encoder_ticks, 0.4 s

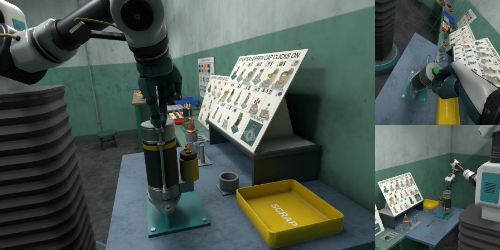R joints 50 43 55 67 -111 -86, 486 -490 253, 2 -1 -100, 25 97 0, 1, tips 15 39 124, 24 54 125, 7 55 125, -10 43 56, -22 41 51. Torso joints 446. Base. Camera 461 -959 361, 17 95 -25, 98 -20 -7
2615,2535,2678,2816,780,1071,1,15,39,124,24,54,125,7,55,125,-10,43,56,-22,41,51,446,0,0,2048

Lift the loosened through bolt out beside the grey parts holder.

2630,2528,2665,2800,766,1055,0,14,50,120,22,50,124,6,49,123,-10,43,56,-21,41,51,446,0,0,2048
